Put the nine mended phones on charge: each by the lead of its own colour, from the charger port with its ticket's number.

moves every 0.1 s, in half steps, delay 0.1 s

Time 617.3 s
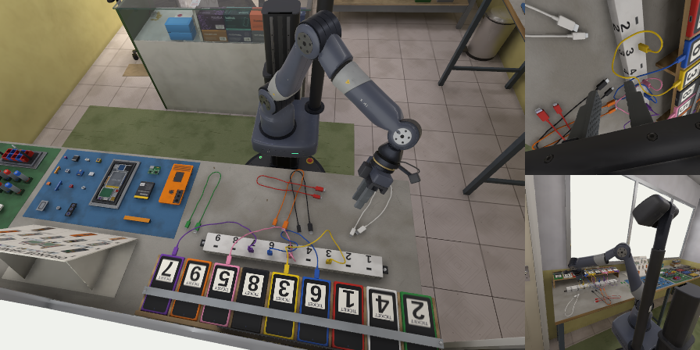C557 R555688345457581461497455411031e529609428

R583524513532446546500
R568532517529452541500
R552536517525462534500
R534532513519474523500
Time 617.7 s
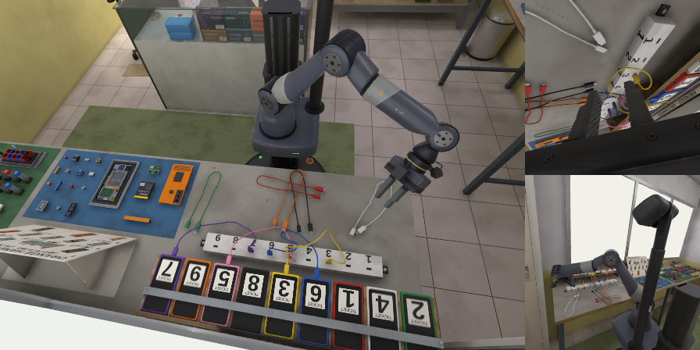C557 R574693348445573460545485412031e546620423

R519524510511484514500
R506512508
R500504503
R498500501500500500500
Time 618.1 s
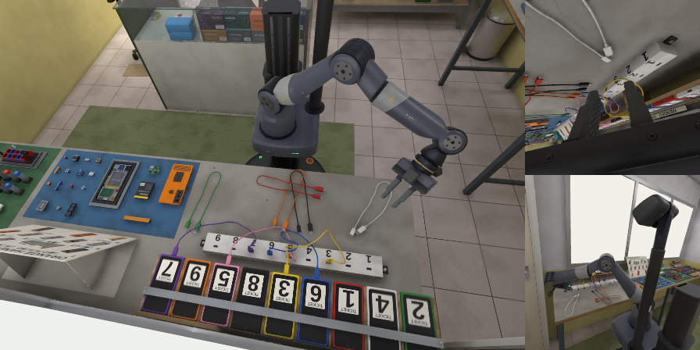C557 R579698350442570459558500418031e551625423

hold
R497504500
R489516493
R479532486500502500497
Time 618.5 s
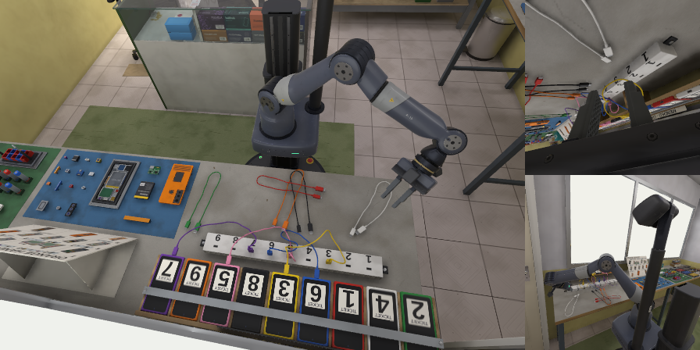C557 R579698349442570459558500419031e551625423

R465554479
R454572473500502500497
R449582469500502500500
R452576470
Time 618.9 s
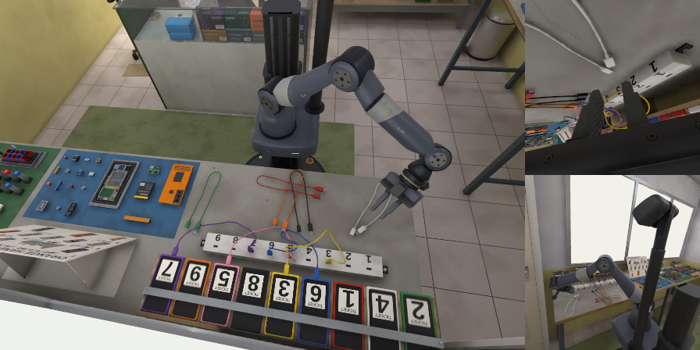C557 R571711344441570460557501418025e551628418

R461564475499502498500
R475546485
R485530491
R492516496
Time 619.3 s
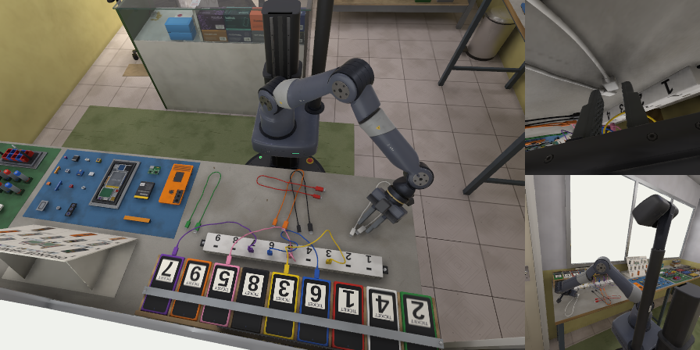C557 R564723339441570461556500417025e550633412

R497508500
hold
R498500501
hold
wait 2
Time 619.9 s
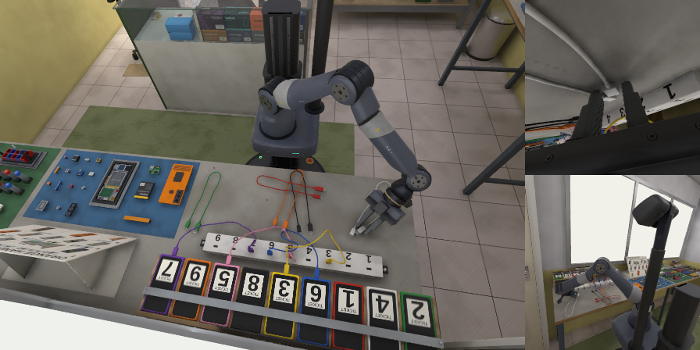C557 R564725339441570460556500417025e550634411

R498502501500500500475
hold
hold
hold
hold
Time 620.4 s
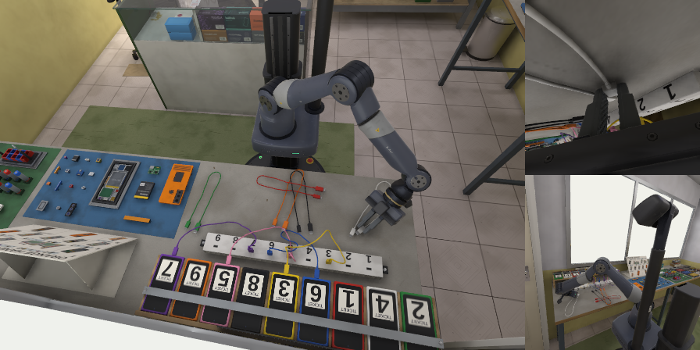C557 R564725339441570460556500417015e550634411

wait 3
R498494501
R500484503
R499466506499500498500
R500450513495500497500
R502426522489500493500
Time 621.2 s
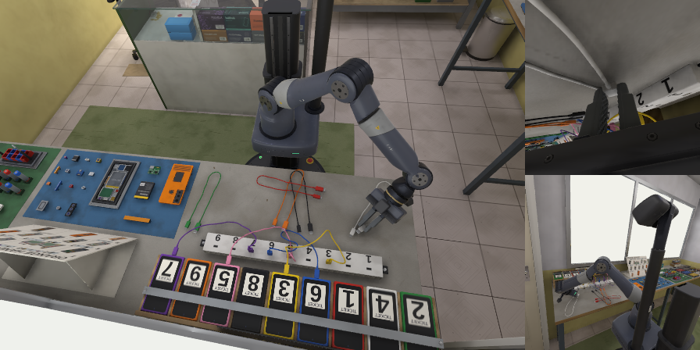C557 R564721339441570460556500417015e549632412

R504408530486500489500
R505390537481502487500
R504382543479502484500
R504380543478500479500
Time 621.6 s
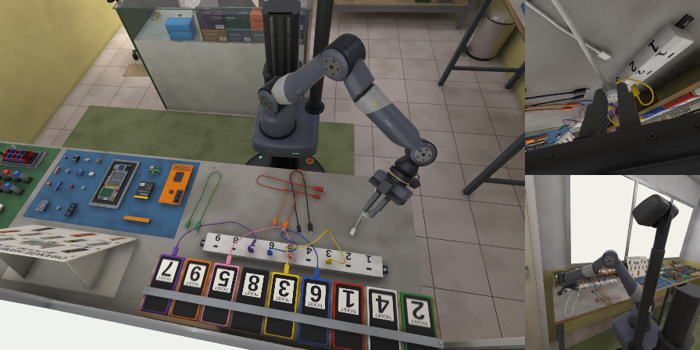C557 R565702345446570453555487418015e543618423

R502380540477498478500
R500378538478498476500
R499378534478498476500
R499376534478496474500
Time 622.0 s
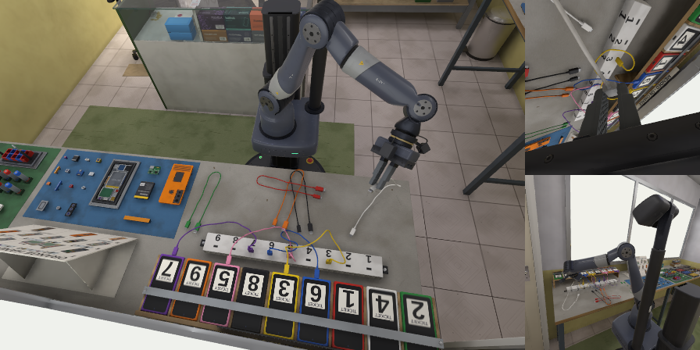C557 R566675354458569440552464422015e529605439

R498380533478496474500
R497376528482498471500
R495376525486498470500
R491376520489496470500
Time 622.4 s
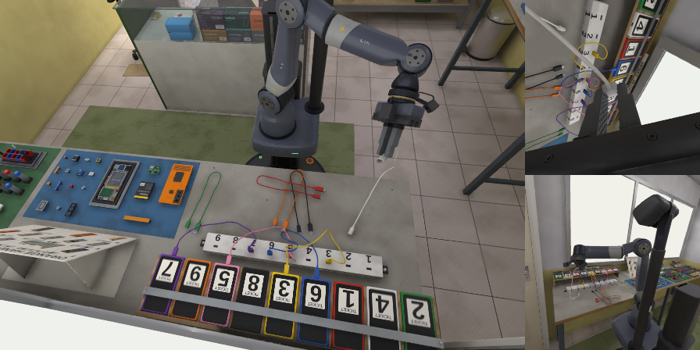C557 R566648360474565429544443431015e514598452

R488374517489496468500
R489376514492498465500
R489376514493498467500
R487390513494496471500
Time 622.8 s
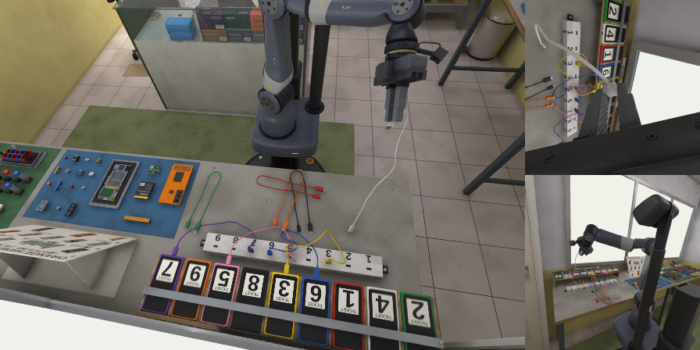C557 R565620364491564424529429436015e502596460

R489406512494496474500
R492434506496498480500
R495460504498500488500
R497480503
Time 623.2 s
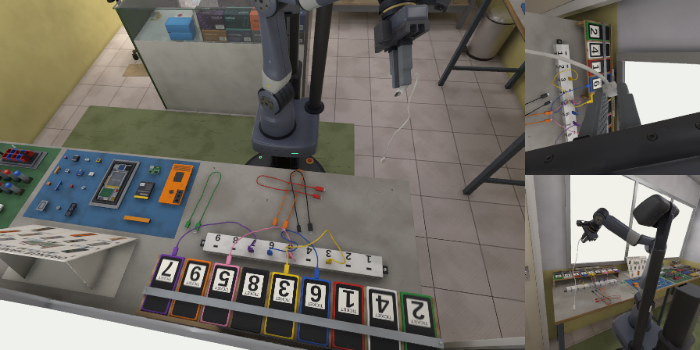C557 R563600367505562422517422439015e499596463

hold
hold
hold
hold
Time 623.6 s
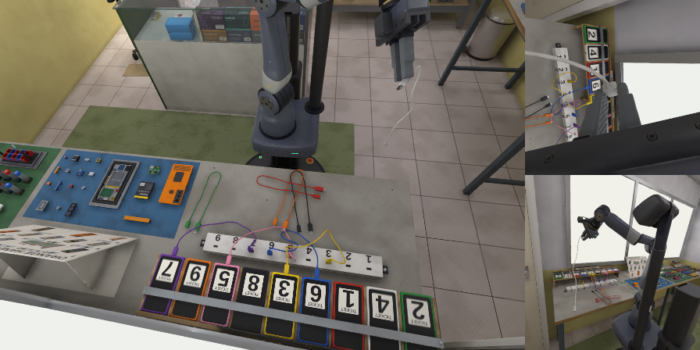C557 R563597367506562422515422440015e499596462

R497502500
R496504498
hold
hold
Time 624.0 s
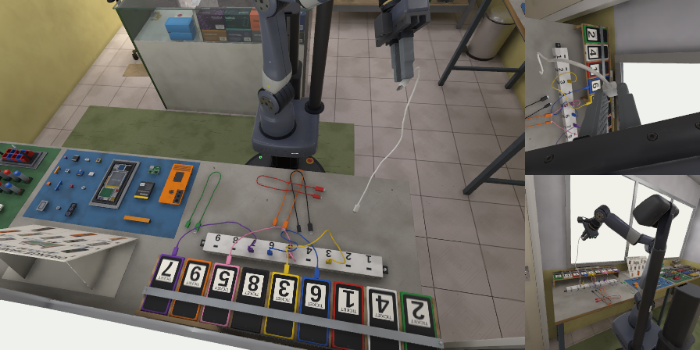C557 R563597367506562422515422440015e499596462

hold
hold
hold
hold
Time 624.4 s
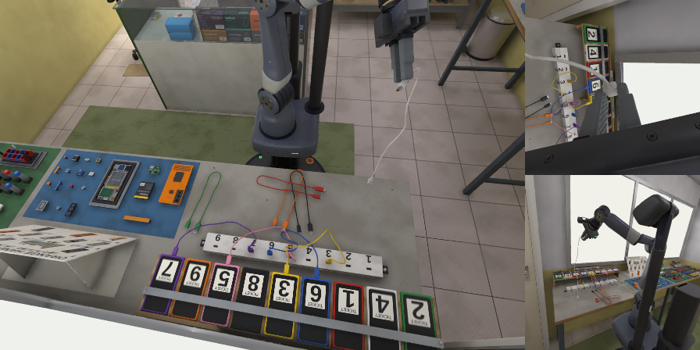C557 R562597367506562422515422440015e499596463

hold
hold
hold
hold
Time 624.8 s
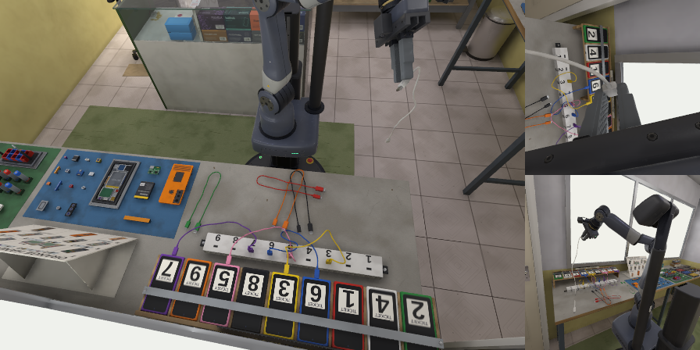C557 R562597367506562422515422440015e499596463

hold
hold
hold
hold
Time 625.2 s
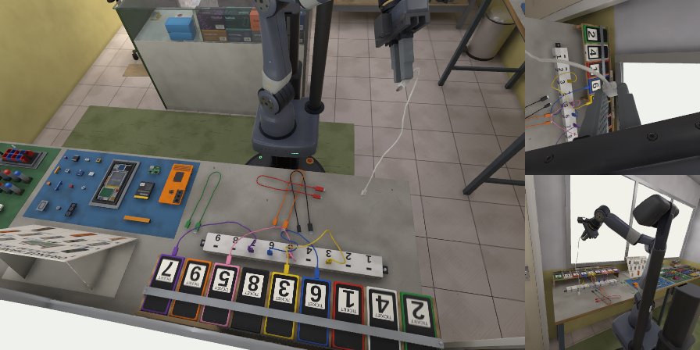C557 R562597367506562422515422440015e499596463

hold
hold
hold
hold
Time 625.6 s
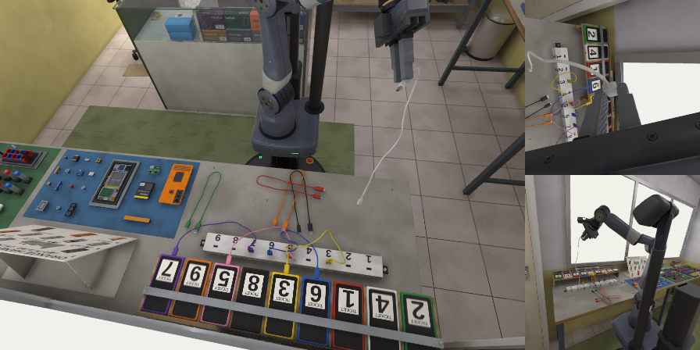C557 R562597367506562422515422440015e499596463

hold
hold
hold
hold
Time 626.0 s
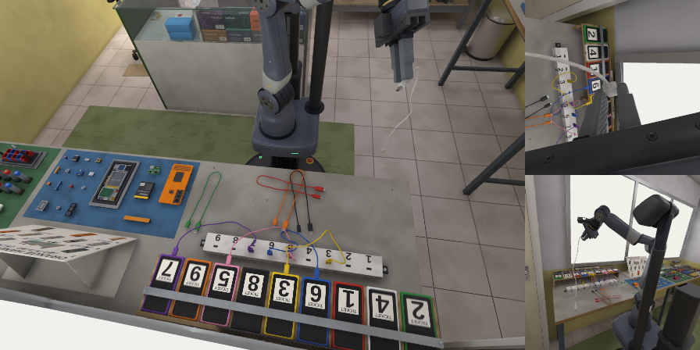C557 R562597367506562422515422440015e499596463

hold
hold
hold
hold
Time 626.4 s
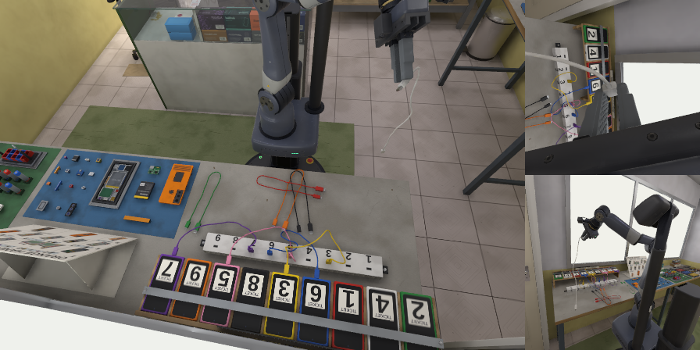C557 R562597367506562422515422440015e499596463

hold
hold
hold
hold
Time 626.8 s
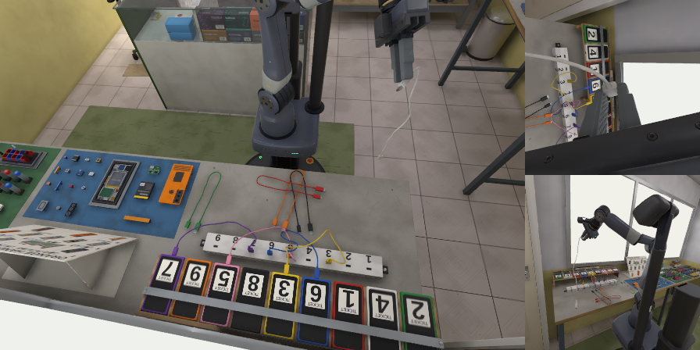C557 R562597367506562422515422440015e499596463

hold
hold
hold
hold
